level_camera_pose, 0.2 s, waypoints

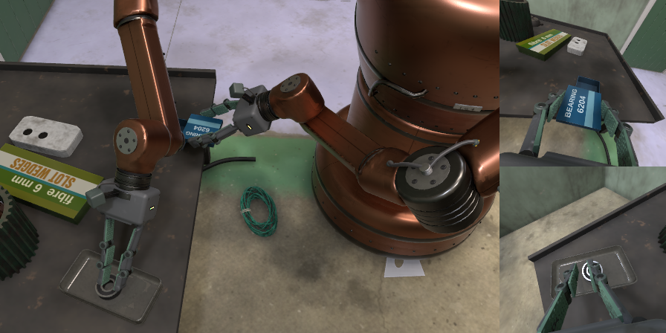R -258 801 361, -24 73 -64, -94 0 35, 23. L -111 787 730, -80 57 21, 25 -1 97, 80. Camera 861, 0 79 61, 100 0 0
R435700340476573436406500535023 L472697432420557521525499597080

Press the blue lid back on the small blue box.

R438690347476573436406500535050 L464696436419553524525494597077
